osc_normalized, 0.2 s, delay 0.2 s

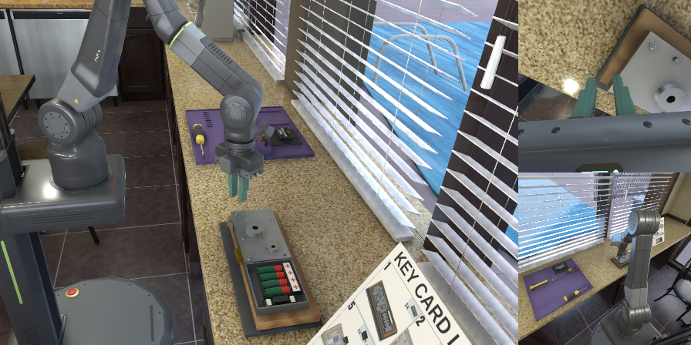R 448 -279 960, 0 0 -100, 57 -82 0, 20. Base. Camera 261 -1140 1544, 23 83 -51, 97 -24 5

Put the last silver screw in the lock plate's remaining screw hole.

[0.067, 0.215, 0.002, -0.004, 0.002, 0.231, 0.63, 0.000, 0.000, 0.000]
